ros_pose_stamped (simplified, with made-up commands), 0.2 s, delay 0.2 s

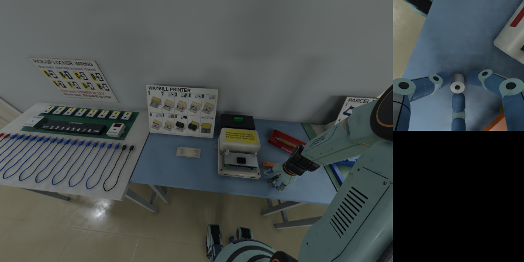R 302 -148 20, -1 0 -100, 100 -1 -1, 25, tips 0 -21 146, 18 10 146, -18 11 146. Base. Camera 50 217 692, 63 6 -78, 9 -100 0
pose: {position: {x: 0.3020, y: -0.1483, z: 0.0196}, orientation: {x: -0.711, y: -0.703, z: 0.001, w: 0.002}}
gripper: {position: 0.0253}
thumb: {thumb_x: 0.0000, thumb_y: -0.0205, thumb_z: 0.1462}
index: {index_x: 0.0181, index_y: 0.0100, index_z: 0.1462}
middle: {middle_x: -0.0178, middle_y: 0.0105, middle_z: 0.1462}
base: {forward: 0.0000, left: 0.0000, turn_left: 0.000}

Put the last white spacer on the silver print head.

pose: {position: {x: 0.3012, y: -0.1485, z: 0.0192}, orientation: {x: -0.711, y: -0.703, z: 0.001, w: 0.002}}
gripper: {position: 0.0204}
thumb: {thumb_x: 0.0000, thumb_y: -0.0165, thumb_z: 0.1462}
index: {index_x: 0.0141, index_y: 0.0081, index_z: 0.1462}
middle: {middle_x: -0.0148, middle_y: 0.0085, middle_z: 0.1462}
base: {forward: 0.0002, left: 0.0001, turn_left: 0.000}
